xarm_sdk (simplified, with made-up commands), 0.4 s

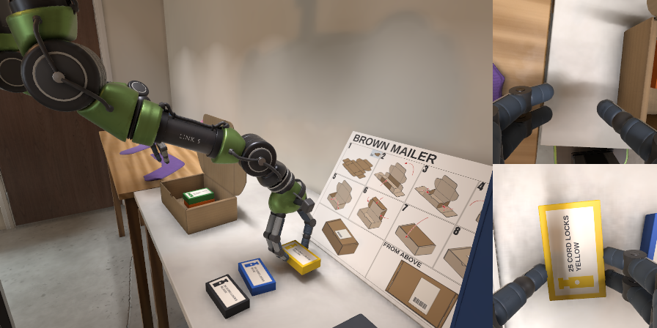R 500 -397 825, 0 -21 -98, -100 9 -2, 47, tips 0 -32 145, 12 32 147, -12 32 147. L 439 181 901, 23 -13 -97, -11 -99 10, 40, tips 0 29 145, 12 -28 147, -12 -28 147. Base. Camera 70 -806 1222, 56 76 -32, 81 -59 -1
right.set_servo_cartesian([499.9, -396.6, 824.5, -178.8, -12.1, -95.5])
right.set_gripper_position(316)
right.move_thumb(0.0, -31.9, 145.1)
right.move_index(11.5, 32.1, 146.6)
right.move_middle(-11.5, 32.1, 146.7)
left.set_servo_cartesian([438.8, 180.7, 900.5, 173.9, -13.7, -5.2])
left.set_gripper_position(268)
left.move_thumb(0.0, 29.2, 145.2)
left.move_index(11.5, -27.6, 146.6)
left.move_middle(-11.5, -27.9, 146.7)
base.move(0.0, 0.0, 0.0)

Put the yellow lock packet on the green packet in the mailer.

right.set_servo_cartesian([457.7, -292.2, 864.5, -176.2, -13.8, -68.2])
right.set_gripper_position(217)
right.move_thumb(0.0, -19.0, 142.4)
right.move_index(11.5, 21.8, 144.7)
right.move_middle(-11.5, 21.1, 144.7)
left.set_servo_cartesian([437.9, 181.3, 900.8, 173.9, -13.7, -5.2])
left.set_gripper_position(272)
left.move_thumb(0.0, 29.4, 145.3)
left.move_index(11.5, -27.7, 146.6)
left.move_middle(-11.5, -28.3, 146.7)
base.move(0.1, 0.1, 0.0)
